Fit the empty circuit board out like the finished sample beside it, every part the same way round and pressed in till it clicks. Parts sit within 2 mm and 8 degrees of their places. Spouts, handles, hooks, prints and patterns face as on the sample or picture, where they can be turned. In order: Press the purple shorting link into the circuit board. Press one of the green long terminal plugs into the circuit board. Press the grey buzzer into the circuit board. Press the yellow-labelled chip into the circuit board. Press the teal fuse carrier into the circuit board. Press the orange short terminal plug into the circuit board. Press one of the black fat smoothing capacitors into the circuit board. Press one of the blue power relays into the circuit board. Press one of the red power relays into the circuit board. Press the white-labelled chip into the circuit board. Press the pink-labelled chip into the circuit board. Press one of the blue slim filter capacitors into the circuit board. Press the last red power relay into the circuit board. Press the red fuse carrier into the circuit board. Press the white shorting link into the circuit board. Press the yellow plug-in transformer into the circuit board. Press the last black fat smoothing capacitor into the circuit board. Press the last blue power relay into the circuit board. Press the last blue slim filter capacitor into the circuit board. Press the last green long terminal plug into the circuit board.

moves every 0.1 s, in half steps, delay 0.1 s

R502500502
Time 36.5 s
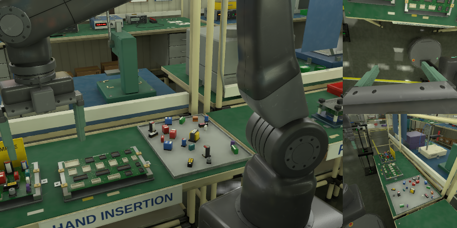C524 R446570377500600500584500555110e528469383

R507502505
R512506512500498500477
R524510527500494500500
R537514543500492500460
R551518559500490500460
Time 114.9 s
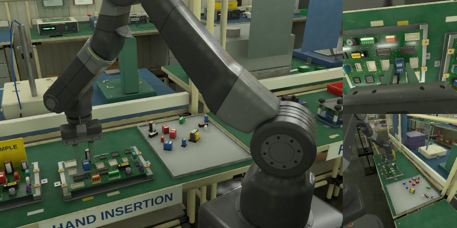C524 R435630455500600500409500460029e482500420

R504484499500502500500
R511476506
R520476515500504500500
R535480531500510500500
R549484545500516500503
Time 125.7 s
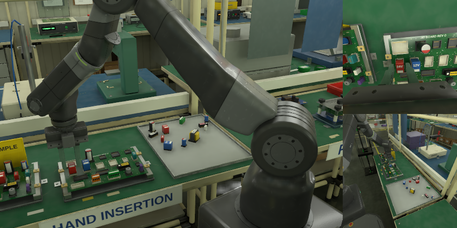C524 R426630452500600500592500540029e478503417

R504496499500502500500
R504486499500506500500
R507478503500512500500
R512476510500518500500
R524474525500526500500
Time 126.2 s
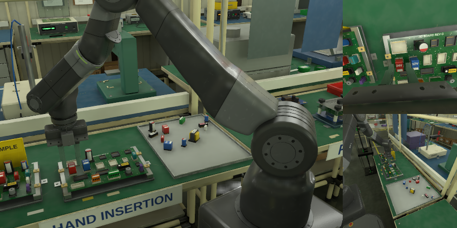C524 R427628452500600500594500534029e480501417

R537476543500532500500
R551480559500536500500
R561484572500536500500
R568490579500536500500
R568498581500536500500
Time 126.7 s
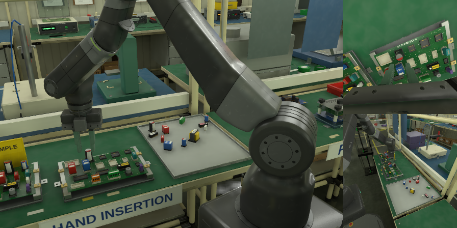C524 R439623467500600500600500504029e488497426

R568502581500536500500
R570508581502536500500
R571512583502536500500
R570516581500536500500
R568518581500536500500
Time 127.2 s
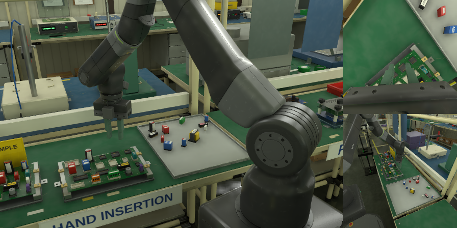C524 R457625489500600500596500470029e496498440

R570522581502536500500
R568522581502536500500
R566522577500536500500
R558522568500532500500
R549520558502526500500
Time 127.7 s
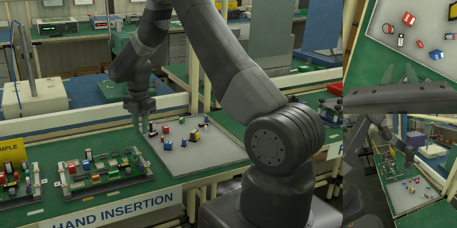C524 R475631510500600499580500441029e503504455

R536518541502518500500
R524516527500512500500
R512510512500506500500
R505502505
hold
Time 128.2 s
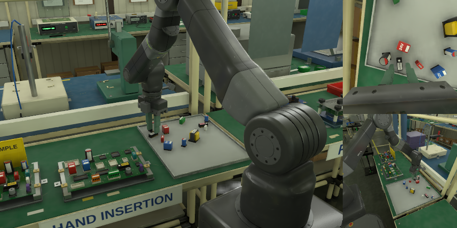C524 R482635518500600499572500431029e505508460

hold
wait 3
R499500496
hold
hold
hold
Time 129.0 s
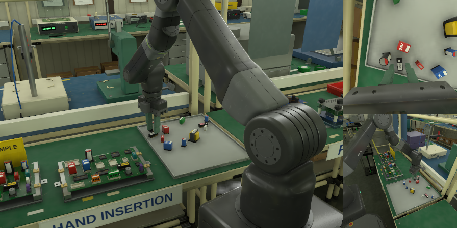C524 R482635518500600500572500431029e505508460

R500508498
R500518498
R500518500
R500512500
hold
R502500498
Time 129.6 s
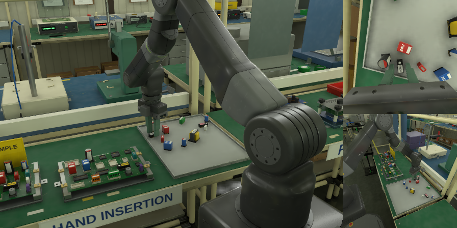C524 R482639518500600500572500431029e504510462

R502498498500500500471
hold
hold
hold
hold
hold
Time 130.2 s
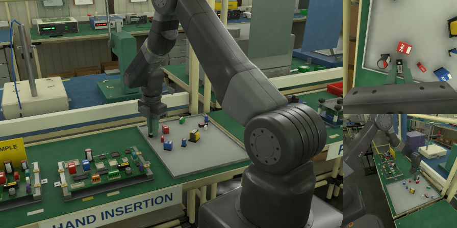C524 R482639518500600500572500431014e504510462

hold
R500492498500492500500
R499486496500482500500
R494480489500472500500
R491476481500464500500
R484476472500462500500
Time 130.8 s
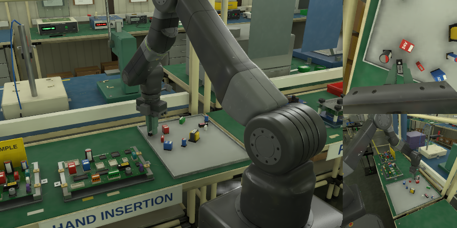C524 R481635516500600500584500446014e504507459

R481476464500462500500
R476476459500460500500
R476476459500460500500
R476478457500460500500
R476478457500462500500
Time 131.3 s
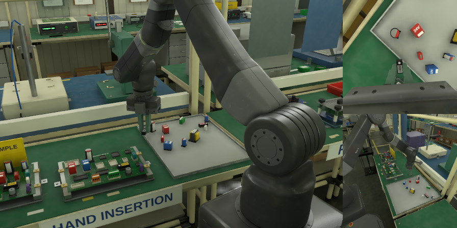C524 R474630506500600500598500480014e502501451

R474478457500462500500
R474480457500460500500
R476480457498460500500
R476482457498462500500
R476482459500462500500
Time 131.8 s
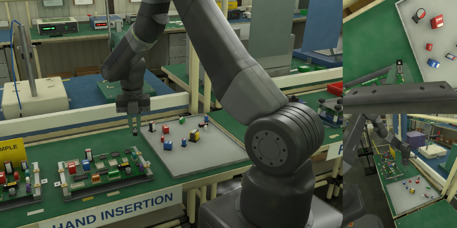C524 R467624495500600500599500516014e500497443

R474484457500460500500
R476484457500460500500
R476486457500460500500
R474486457500462502500
R476488459500462502500
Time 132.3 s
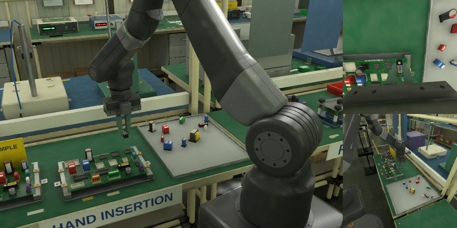C524 R459621484500600500586500551014e498493435

R476492459500460500500
R476492457498460500500
R476494457498462500500
R476494457500462500500
R476498459500460500500
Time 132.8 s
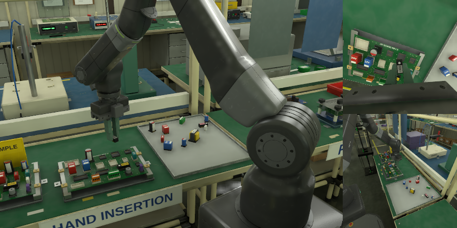C524 R452619473500600500562500578014e495492428

R476498459500460502500
R476502457500462502500
R476502457500462500500
R476506457500460500500
R476508459500460500500
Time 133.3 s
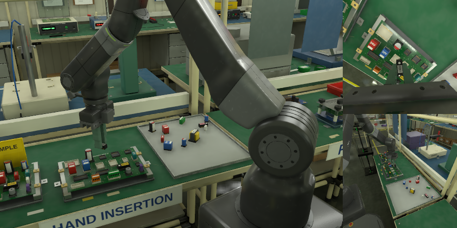C524 R445620462500600500529500596014e492492422

R478510459500462500500
R476512457500462500500
R476514457500460500500
R476518459498460500500
R478520463498460502500
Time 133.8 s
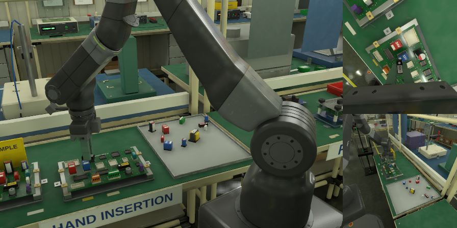C524 R438624451501600500493500600014e486495416

R481522468500462502500
R488522473500464500500
R491522481500466500500
R496518488500476502500
R499514496500486500500
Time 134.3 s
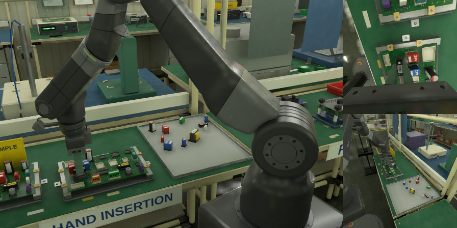C524 R434630444500600500463500593014e482498413

hold
R502500500
hold
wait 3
R504498501
hold
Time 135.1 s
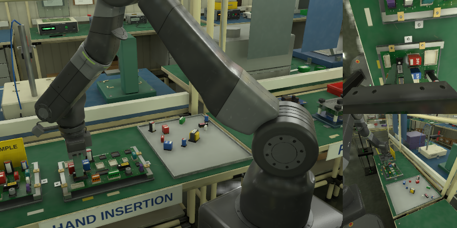C524 R434631444501600500460500592014e481499414

hold
hold
R502504500
R502510500
R502512500
R504514499
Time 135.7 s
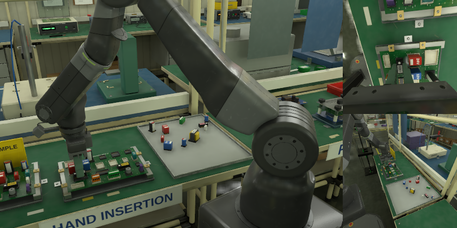C524 R434633445501600500460500592014e480500414

R502518500500500502500
R502526500
R502534500
R502538500
hold
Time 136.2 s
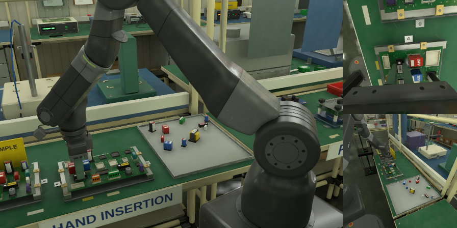C524 R434634445499600500460500592014e479501414

hold
hold
R502514500
R502494500
R502490500
hold
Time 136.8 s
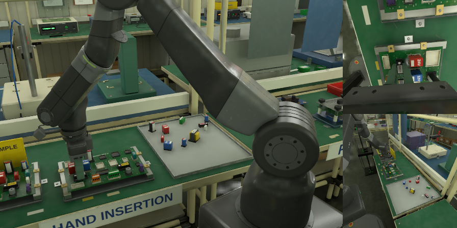C524 R434634445500600500460500592014e480501414

R502488500
hold
R502488500500500500510
hold
hold
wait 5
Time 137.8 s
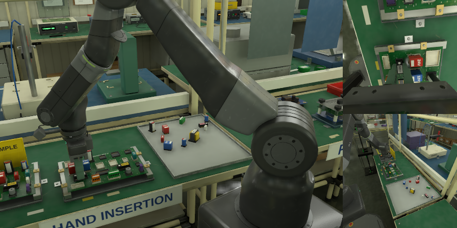C524 R434633445499600500460500592024e480500414

hold
R504488499
R504472501
R511462506
R520462515
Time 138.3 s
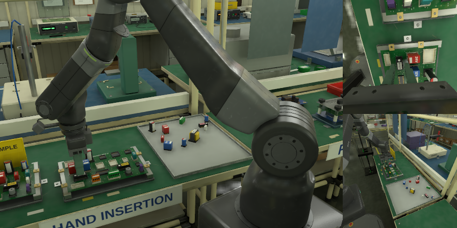C524 R435628445500600500460500592024e483497413

R535464531
R549470545500500500503
R563476560
R573480570500502500500
R578484576
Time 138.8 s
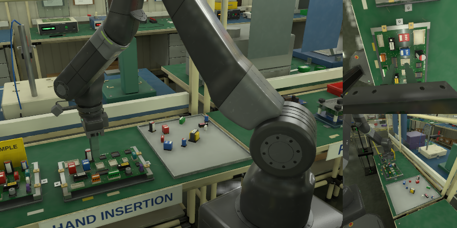C524 R448620458499600500461500592027e493490420

R580488575
R580492575
R578496576502502498500
R578502576
R577504574500502500500
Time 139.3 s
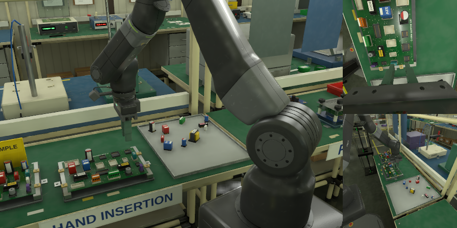C524 R469619479500600500462500592027e503488432

R579508573
R578510576
R578512576
R578514576502502500500
R577516574
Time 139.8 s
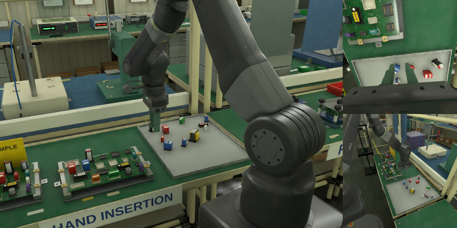C524 R490622499500600500463500593027e512491446

R577518574
R577518574500502498500
R576520576
R576520576502502500500
R577520574
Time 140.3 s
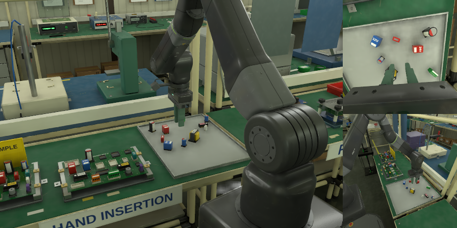C524 R511628519500600499464500593027e522498461

R575520570
R571520569
R559520558500502500500
R547518546
R533514530
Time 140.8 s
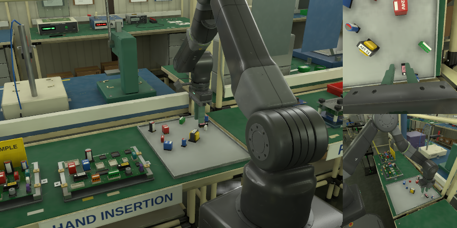C524 R528633536499600499465500594027e531507473

R521510517
R509506507
hold
hold
hold
hold
